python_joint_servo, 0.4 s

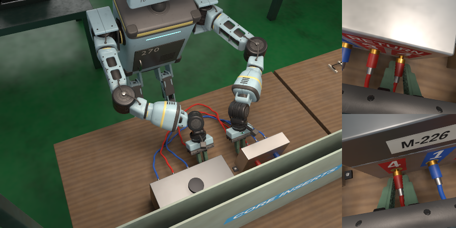R joints 98 8 -91 67 -135 66 68, 674 -23 883, 59 -1 -81, 1 -100 1, 16. L joints 108 25 -104 73 -112 57 59, 674 168 880, 44 0 -90, 2 -100 1, 16. Torso joints 445. Base. Camera 1113 -409 2015, -53 26 -81, 40 92 3
right.servo_j([1.711, 0.139, -1.585, 1.164, -2.363, 1.159, 1.192])
right.gripper.move(0.016)
left.servo_j([1.885, 0.441, -1.818, 1.274, -1.950, 1.001, 1.025])
left.gripper.move(0.016)
torso.move(0.445)
base.move(0.000, 0.000, 0.000)

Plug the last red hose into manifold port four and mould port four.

right.servo_j([1.709, 0.091, -1.572, 1.016, -2.338, 1.094, 1.108])
right.gripper.move(0.000)
left.servo_j([1.864, 0.384, -1.801, 1.126, -1.915, 0.972, 0.929])
left.gripper.move(0.000)
base.move(-0.001, 0.000, 0.000)
